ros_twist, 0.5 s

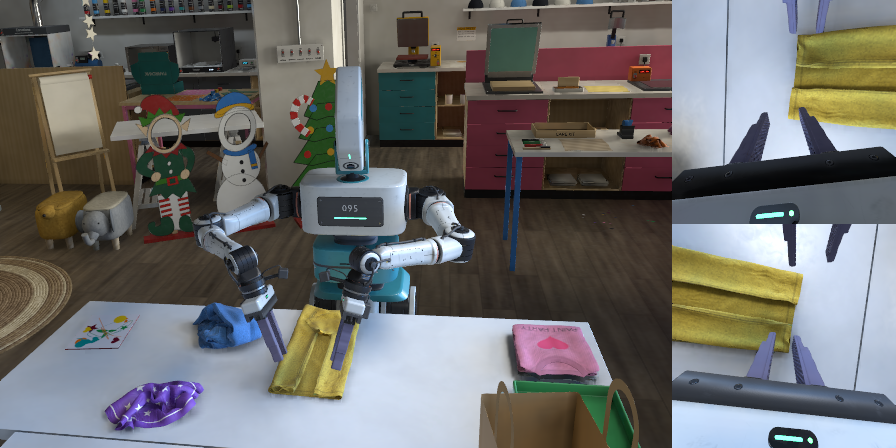R 600 -124 862, 13 33 -94, 99 0 14, 29. L 624 27 865, 30 -26 -92, -94 -21 -25, 52. Base. Camera 1919 276 1725, -92 -17 -35, -16 99 -4

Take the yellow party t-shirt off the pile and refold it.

right_twist: {linear: {x: 0.000, y: 0.000, z: 0.000}, angular: {x: 0.00, y: 0.00, z: 0.00}}
right_gripper: {position: 0.029}
left_twist: {linear: {x: -0.031, y: -0.018, z: -0.008}, angular: {x: -0.02, y: 0.17, z: -0.33}}
left_gripper: {position: 0.052}
cmd_vel: {linear: {x: 0.000, y: 0.000}, angular: {z: 0.000}}
